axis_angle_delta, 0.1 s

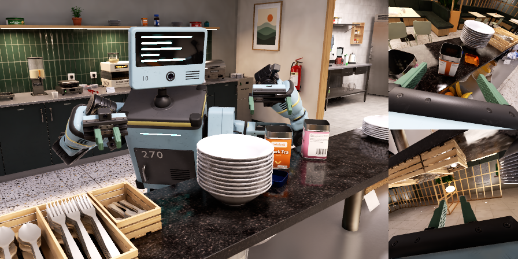R 727 25 133, 86 46 -20, -47 88 0, 30. L 344 425 142, 91 4 -42, 4 -100 -1, 110. Camera 1451 343 383, -95 -15 -27, -15 99 0

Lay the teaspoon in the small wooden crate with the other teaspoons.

done
